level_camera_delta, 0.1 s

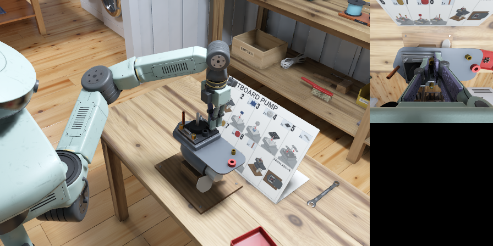R 98 746 926, 0 100 0, 61 0 -79, 11. Base. Camera 1008, 0 63 78, 100 0 0

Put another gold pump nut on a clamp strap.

R500500500500531500515 B500500500
